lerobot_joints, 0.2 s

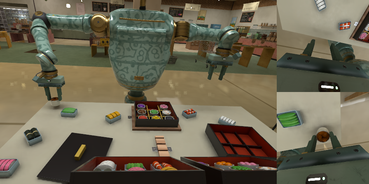R joints 29 94 -57 120 93 -68 -130, 295 -453 58, 1 0 -100, 0 -100 0, 44. L joints 115 98 -107 136 127 -113 76, 289 397 209, -1 0 -100, 0 -100 0, 52. Torso joints 358. Base. Camera 1019 -77 447, -90 8 -42, 6 100 7
{"right_j1.pos": 28.8, "right_j2.pos": 94.5, "right_j3.pos": -57.3, "right_j4.pos": 120.3, "right_j5.pos": 93.3, "right_j6.pos": -68.2, "right_j7.pos": -129.7, "right_grip.pos": 40, "left_j1.pos": 114.7, "left_j2.pos": 97.8, "left_j3.pos": -107.4, "left_j4.pos": 136.1, "left_j5.pos": 126.6, "left_j6.pos": -113.4, "left_j7.pos": 76.1, "left_grip.pos": 47, "t1.pos": 357.9, "forward.pos": 0.0, "left.pos": 0.0, "turn_left.pos": 0.0}

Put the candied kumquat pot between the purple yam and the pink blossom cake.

{"right_j1.pos": 31.0, "right_j2.pos": 96.1, "right_j3.pos": -53.1, "right_j4.pos": 127.1, "right_j5.pos": 97.9, "right_j6.pos": -75.7, "right_j7.pos": -122.7, "right_grip.pos": 38, "left_j1.pos": 114.7, "left_j2.pos": 97.7, "left_j3.pos": -107.5, "left_j4.pos": 136.0, "left_j5.pos": 126.6, "left_j6.pos": -113.4, "left_j7.pos": 76.1, "left_grip.pos": 47, "t1.pos": 358.0, "forward.pos": 0.0, "left.pos": 0.1, "turn_left.pos": 0.0}
